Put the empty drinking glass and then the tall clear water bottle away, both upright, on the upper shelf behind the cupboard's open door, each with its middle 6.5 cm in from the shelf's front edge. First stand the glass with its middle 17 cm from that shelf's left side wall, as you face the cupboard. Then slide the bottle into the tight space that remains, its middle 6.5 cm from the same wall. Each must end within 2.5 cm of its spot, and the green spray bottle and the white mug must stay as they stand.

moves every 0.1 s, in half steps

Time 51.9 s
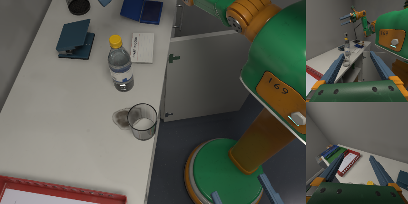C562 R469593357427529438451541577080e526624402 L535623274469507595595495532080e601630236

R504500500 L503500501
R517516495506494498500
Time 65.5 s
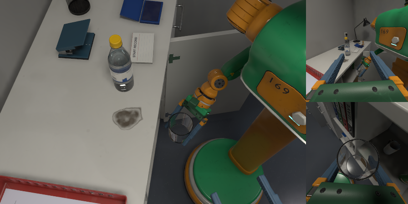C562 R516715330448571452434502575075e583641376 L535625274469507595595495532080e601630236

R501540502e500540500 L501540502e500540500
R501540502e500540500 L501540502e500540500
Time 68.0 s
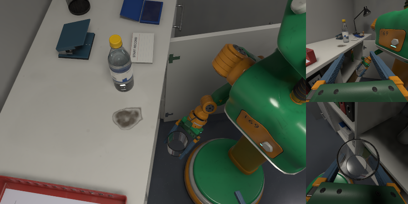C562 R515755330447571453435502576075e584683376 L535665274469507595595495532080e601672236

R455516532500516500500
R441522545500520500500
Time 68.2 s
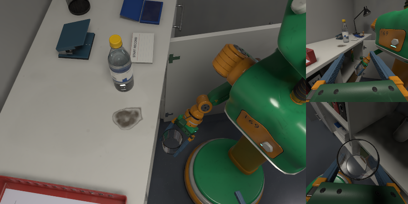C562 R509757334445571456440502580075e582685375 L535665274469507595595495532080e601672236

R434524555501524502500
R429526557501528502500
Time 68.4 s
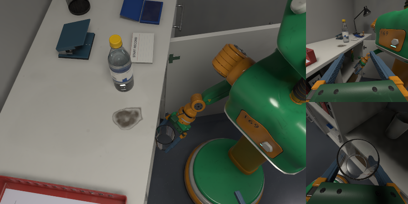C562 R502760340441571461447502585075e578688375 L535665274469507595595495532080e601672236

R423526555503526501500
R419524539502520499500
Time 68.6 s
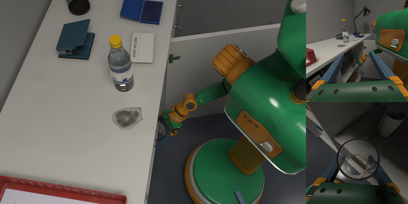C562 R495763344438571466453502588075e573692374 L535665274468507595595495532080e601672236

R414522524500514500500
R419516509501508502500
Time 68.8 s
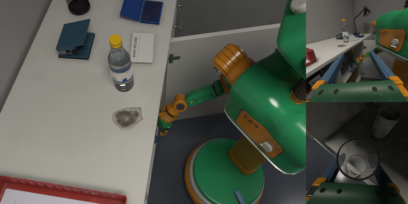C562 R484766347437571469458502591075e565695372 L535665274468507595595495532080e601672236

R428510500
R442508497500502500500
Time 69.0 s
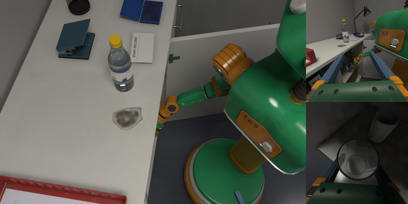C562 R478767347436571470458502591075e558698371 L535665274468507595595495532080e601672236

R452508495
R468512496
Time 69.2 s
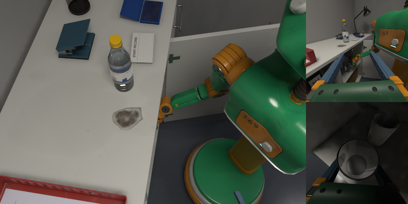C562 R472769346436571470459502591075e552698370 L535665274468507595595495532080e601672236

R481514497
R491514499
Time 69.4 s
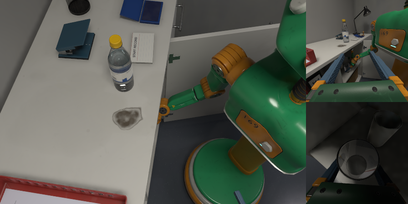C562 R470771346436571470459502591075e549699370 L535665274468507595595495532080e601672236

R496514500
hold
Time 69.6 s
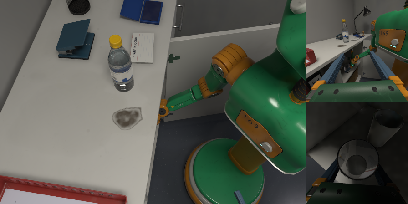C562 R469772345436571470459501591075e547698370 L535665274469507595595495532080e601672236

hold
hold
R503506501
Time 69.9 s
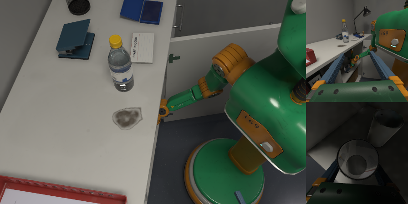C562 R469772346436571470459501591075e547698370 L535665274469507595595495532080e601672236

R501510502
hold
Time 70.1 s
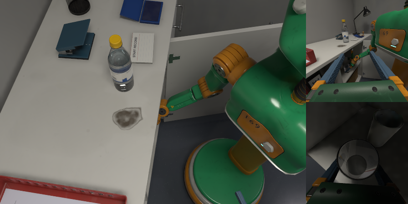C562 R469772346436571470459501591075e546698370 L536665274469506595595495532080e601672236

hold
hold
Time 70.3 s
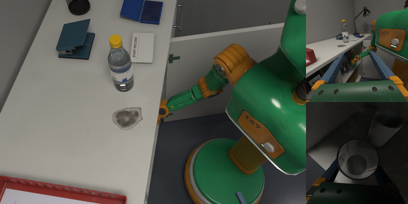C562 R469772346436571470459501591075e546698370 L536665274468506595595495532080e601672236

hold
R503508501499500498510
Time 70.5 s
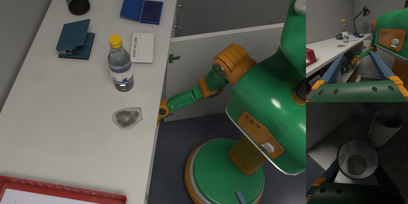C562 R469772346436571470459501591075e546698370 L536665274469506595595495532080e601672236

R505504502
R523490508 L499500503
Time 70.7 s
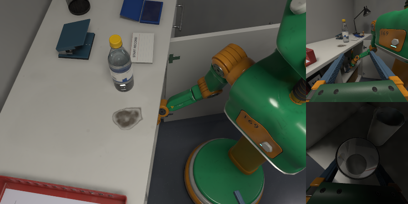C562 R470773346436571470459501591080e547699370 L534665275469507595595495532080e601672236

R551476517
R574464525
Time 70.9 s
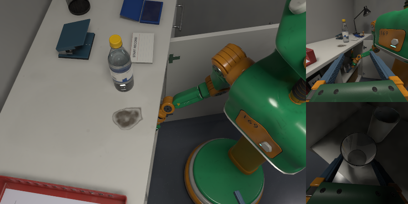C562 R477769349436571470459501591080e553698371 L535665274469507595595495532080e601672236

R585456520498498501500 L503500501
R582452489500492500500
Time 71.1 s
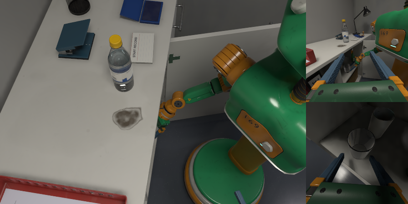C562 R486764350436571470458501591080e564695374 L535665275469507595595495532080e601672236

R575454452500486500500
R572458430500478500500
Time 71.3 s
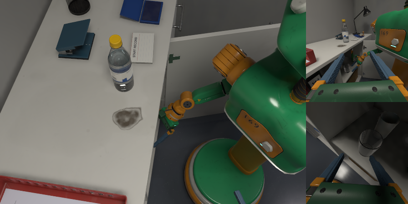C562 R492760346438571467455501589080e572693372 L535665275469507595595495532080e601672236

R573462421498470501500 L502500499
R575466422497464499500
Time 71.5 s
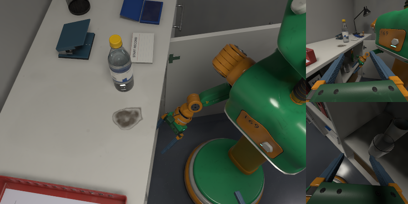C562 R502755335442571459443501582080e578690371 L535665274469506595595495532080e601672236

R576470428497462499500
R573474438497462499500
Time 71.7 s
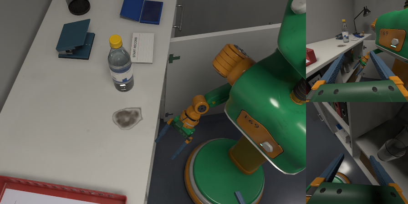C562 R509751328448571452433501574080e582687372 L535665274469507595595495532080e601672236

R565476448499466498500
R539486470499480498500
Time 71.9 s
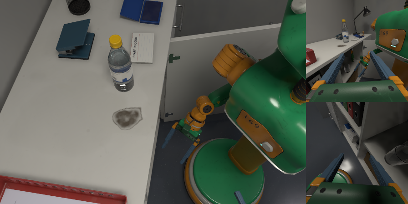C562 R515749323454571447425501566080e584684373 L535665274469507595595495532080e601672236

R515496489497492499500
hold
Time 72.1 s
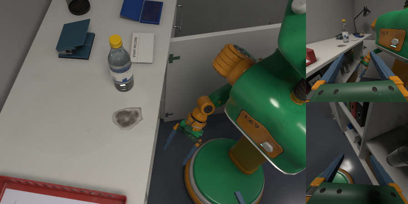C562 R516749322455571446424502565080e584684374 L535665274469507595595495532080e601672236

hold
hold
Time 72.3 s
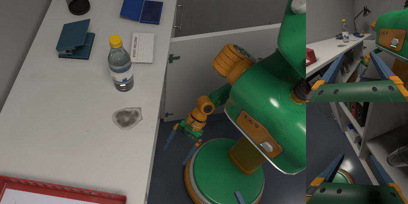C562 R516749322455571446424502565080e584684374 L535665274469507595595495532080e601672236

R500496500 L501496502
R500488500e498490501 L501488502e500488500
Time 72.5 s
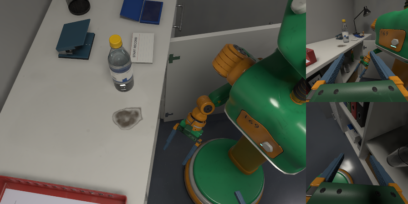C562 R516748322455571445424502565080e584684374 L535665274469507595595495532080e601672236

R501482502e499478503 L501480502e500478500
R501476502e498472501 L501474502e500472500
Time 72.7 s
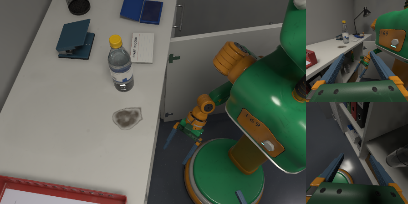C562 R516746322455571445424502565080e584682374 L535662274469507595595495532080e601670236

R501466502e500466500 L501468502e500466500
R501458502e502460499 L501460502e500460500
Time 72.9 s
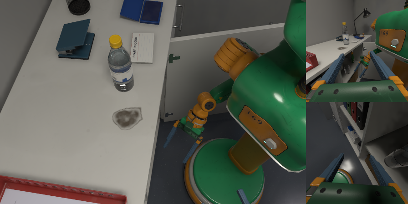C562 R516742322455571445424502565080e584678374 L535659274469507595595495532080e601666236

R500454500e502458499 L501454502e500458500
R500448500e504456498 L501446502e499456498
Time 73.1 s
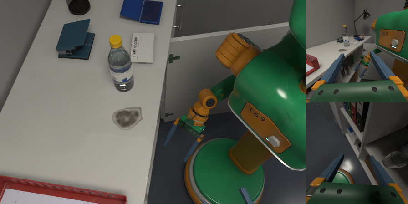C562 R516736322455571445424502565080e584673374 L535652274469507595595495532080e601661235

R501454502e502458499 L502452504e500458500
R501458502e500458500 L502458504e500460500
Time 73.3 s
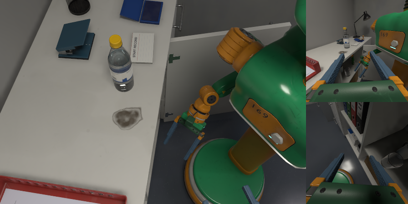C562 R516731322455571445424502565080e585668374 L535647274469507595595495532080e601656235

R501460502e498460501 L501460502e500460500
R500464500e498462501 L501462502e500460500
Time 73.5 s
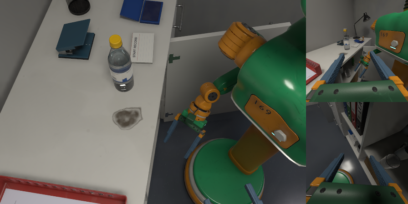C562 R516726322455571445424502565080e585664374 L535643274469507595595495532080e601652235

R500464500e498462501 L501462502e500460500
R501458502e500458500 L501458502e500458500
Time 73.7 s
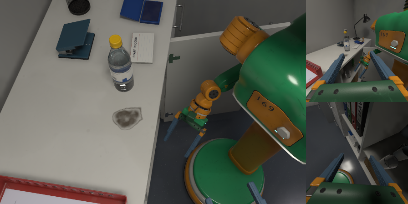C562 R516723322455571445424502565080e584659374 L535639274469507595595495532080e601647235

R501456502e502458499 L501458502e500458500
R501458502e500460500 L501460502e500460500
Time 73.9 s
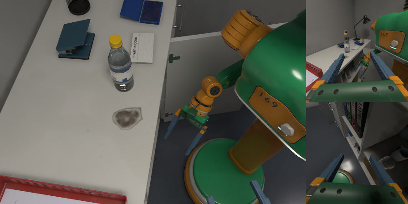C562 R516717322455571445424502565080e585655374 L535634274469507595595495532080e601643235

R501462502e498462501 L501462502e500462500
R501464502e498462501 L501462502e500462500
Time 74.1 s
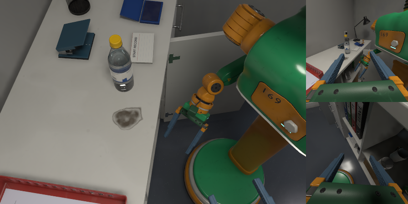C562 R516713322455571445424502565080e585650374 L535629274469507595595495532080e601639235

R500464500e500460500 L501462502e500462500
R500460500e500460500 L502460504e500460500
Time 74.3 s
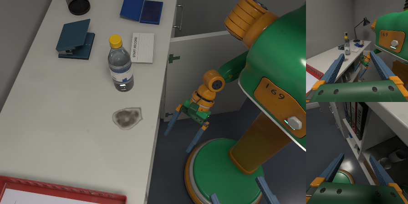C562 R516710322455571445424502565080e585646374 L535626274469507595595495532080e601634235

R501458502e500460500 L502458504e500460500
R501460502e500460500 L501460502e500460500
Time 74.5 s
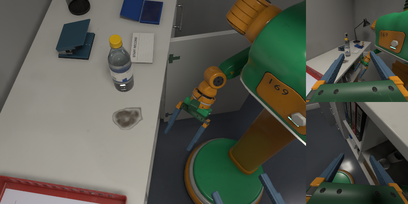C562 R516704322455571445424502565080e585642374 L535620274469507595595495532080e601630235

R501464502e500460500 L501462502e500462500
R501460502e500460500 L501460502e500460500
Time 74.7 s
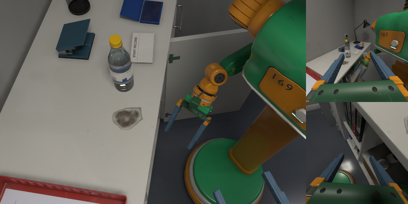C562 R516700322455571445424502565080e585637374 L535616274469507595595495532080e601625235

R501460502e500460500 L501460502e500460500
R501460502e500460500 L501460502e500460500
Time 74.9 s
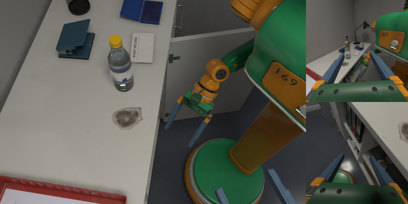C562 R516695322455571445424502565080e585633374 L535612274469507595595495532080e601621235

R501460502e500460500 L501460502e500460500
R501460502e500460500 L502460504e500460500
